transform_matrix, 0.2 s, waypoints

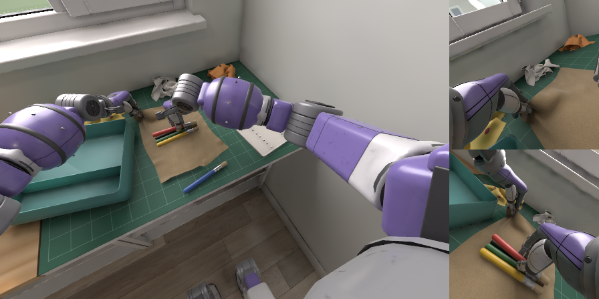R 597 -32 35, -2 8 -100, 98 21 0, 10, tips 16 33 124, 21 59 125, 4 57 126, -12 54 121. L 717 87 35, 14 -23 -96, -93 30 -21, 0, tips 20 -42 126, 22 -54 127, 6 -41 122, -13 -47 122. Base. Head -23 56. Camera 152 -28 499, 51 -22 -83, -40 -92 0
right matrix: -0.208 0.978 -0.018 0.597 0.974 0.209 0.084 -0.032 0.086 0.000 -0.996 0.035; gripper: 0.010; thumb: 0.016 0.033 0.124; index: 0.021 0.059 0.125; middle: 0.004 0.057 0.126; ring: -0.012 0.054 0.121
left matrix: -0.340 -0.929 0.144 0.717 -0.925 0.303 -0.229 0.087 0.170 -0.211 -0.963 0.035; gripper: 0.000; thumb: 0.020 -0.042 0.126; index: 0.022 -0.054 0.127; middle: 0.006 -0.041 0.122; ring: -0.013 -0.047 0.122
base: 0.000 0.000 0.000
head: -0.409 0.983

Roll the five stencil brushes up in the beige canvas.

right matrix: -0.208 0.978 -0.021 0.596 0.974 0.209 0.084 -0.032 0.086 -0.003 -0.996 0.030; gripper: 0.000; thumb: 0.016 0.047 0.119; index: 0.021 0.052 0.122; middle: 0.005 0.051 0.124; ring: -0.012 0.053 0.121
left matrix: -0.340 -0.929 0.144 0.717 -0.925 0.303 -0.229 0.087 0.169 -0.211 -0.963 0.035; thumb: 0.020 -0.082 0.106; index: 0.019 -0.028 0.115; middle: 0.005 -0.038 0.120
